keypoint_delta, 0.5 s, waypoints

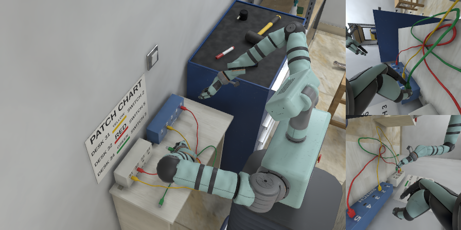R 121 1279 1233, -66 68 31, -44 -2 -90, 16, tips 12 20 104, 13 59 105, 5 37 62. L -16 1410 1007, -61 72 34, -49 0 -87, 4, tips 13 -27 104, 13 -50 105, 5 -38 52. Camera 2310, -1 76 65, 100 1 0

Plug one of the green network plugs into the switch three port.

R500500501502500503498500495t500499500i500500500m500500500 L561518670502500504497500496t501489497i502511496m500500500
